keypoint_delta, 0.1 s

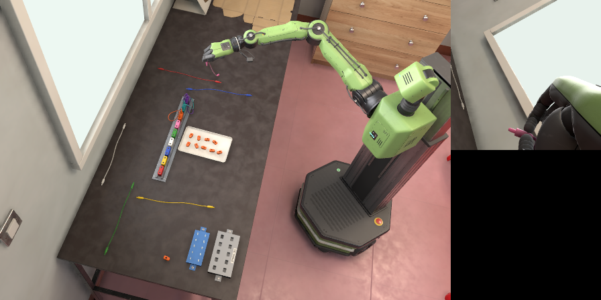R 17 1433 1370, -68 73 8, -65 -54 -54, 0, tips 18 37 106, 19 56 107, 6 45 62, -10 44 56. Base. Camera 1669, 6 84 53, 100 -7 0

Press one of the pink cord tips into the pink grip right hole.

R494485497489482531489482530t500505497i501494496m500499501r500500500 B500500500
